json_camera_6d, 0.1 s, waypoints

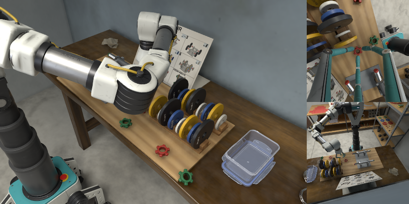R -32 -39 1029, -5 81 58, -99 -13 9, 30, tips 0 -21 199, 19 11 200, -19 11 199. Base. Camera 797, 0 -75 -66
{"arm": {"position": [-0.032, -0.039, 1.029], "rotation": [-0.147, 0.571, -0.808, -0.988, -0.130, 0.088], "gripper": 0.030, "thumb": [0.000, -0.021, 0.199], "index": [0.019, 0.011, 0.200], "middle": [-0.019, 0.011, 0.199]}, "base": [0.000, 0.000, 0.000]}

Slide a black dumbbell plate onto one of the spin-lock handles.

{"arm": {"position": [0.041, -0.080, 1.052], "rotation": [-0.456, 0.551, -0.699, -0.890, -0.306, 0.339], "gripper": 0.025, "thumb": [0.000, -0.018, 0.198], "index": [0.015, 0.009, 0.198], "middle": [-0.015, 0.009, 0.198]}, "base": [0.000, 0.000, 0.000]}
